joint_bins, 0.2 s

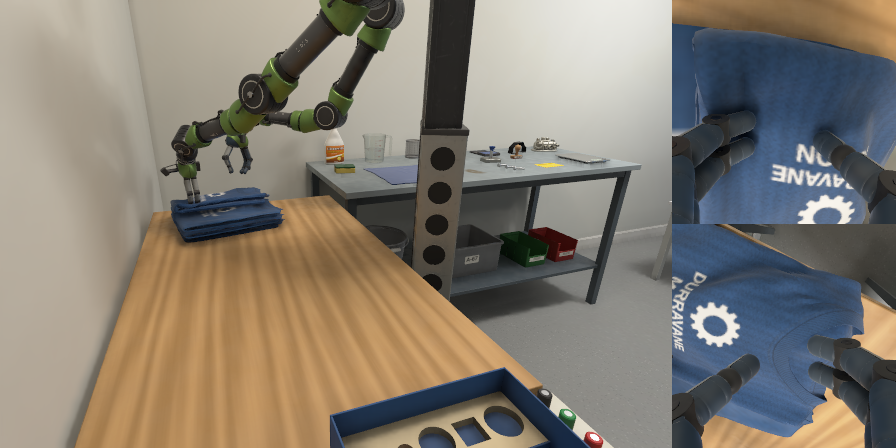R joints 13 24 72 -128 85 -68, 630 -220 953, -3 26 -96, -52 -83 -21, 37, tips 0 -28 145, 12 26 147, -12 26 146. L joints -16 44 28 39 -39 124, 717 -18 887, 4 -7 -100, 65 -75 8, 44, tips 0 31 145, 12 -30 147, -12 -30 146. Torso joints 748. Base. Camera -36 1163 1284, 18 -92 -35, -98 -19 0

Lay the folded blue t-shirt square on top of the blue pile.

124 123 136 124 125 136 132 128 114 128 128 141 128 128 142 128 128 128 128 128 128 128 89 128 128 128 128 128 128 128 128 128 128 128 128 128
